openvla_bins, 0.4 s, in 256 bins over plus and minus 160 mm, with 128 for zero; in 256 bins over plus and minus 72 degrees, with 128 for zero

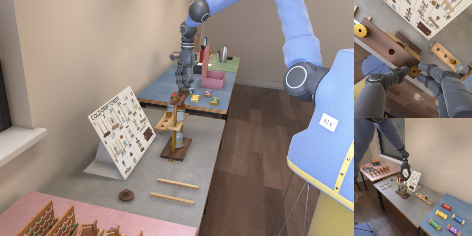R 37 -153 1429, -5 92 40, -37 -39 85, 19, tips 0 -21 177, 15 21 178, -15 20 178. Base. Camera 744, 6 -91 -40

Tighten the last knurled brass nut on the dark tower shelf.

128 128 127 128 141 133 1 128 134 125 128 124 126 128 125 126 128 128 128
